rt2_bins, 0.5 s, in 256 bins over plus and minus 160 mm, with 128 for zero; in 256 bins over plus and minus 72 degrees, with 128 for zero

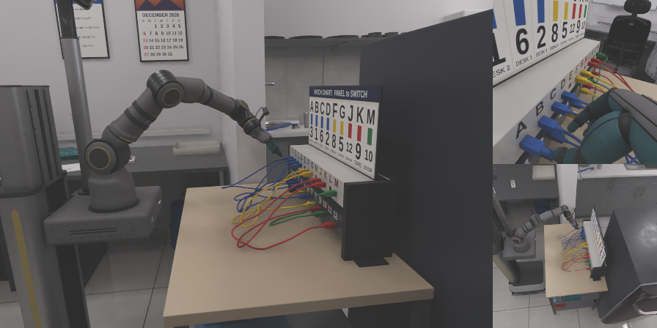R 597 87 166, 60 2 -80, 2 -100 -2, 13, tips 13 21 104, 13 57 106, 5 37 62. Base. Camera 367 -1004 394, 10 97 -23, 99 -11 -3

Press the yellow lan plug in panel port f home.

0 128 29 135 127 118 127 214 128 128 128 128 128 128 128 128 128 128 128 128
